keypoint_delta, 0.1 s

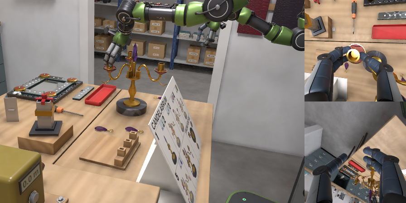R 288 287 1531, -36 91 19, 43 35 -83, 38, tips 0 -28 146, 12 27 146, -12 27 146. L -150 348 1198, -37 92 -9, 25 19 95, 18, tips 0 17 144, 12 -18 147, -12 -18 146. Base. Camera 602, 3 39 92, 100 -9 0

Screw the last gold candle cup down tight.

R500500500502502497498499504t500501500i500500500m500500500 L500499500499500496501502506t500500500i500501499m500501499 B500500500
